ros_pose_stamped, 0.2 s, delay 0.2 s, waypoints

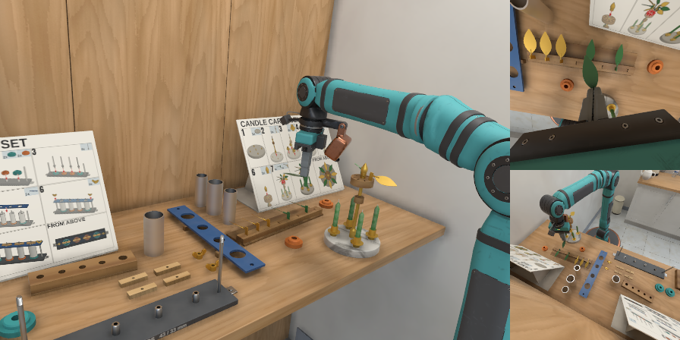R 596 -212 172, 2 0 -100, 25 -97 0, 1. Camera 56 700 517, 59 -74 -32, -77 -64 8
pose: {position: {x: 0.5955, y: -0.2117, z: 0.1716}, orientation: {x: 0.992, y: 0.128, z: 0.008, w: 0.001}}
gripper: {position: 0.0006}

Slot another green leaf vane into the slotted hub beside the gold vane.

pose: {position: {x: 0.5477, y: -0.1732, z: 0.2061}, orientation: {x: 0.895, y: 0.445, z: 0.013, w: -0.008}}
gripper: {position: 0.0000}
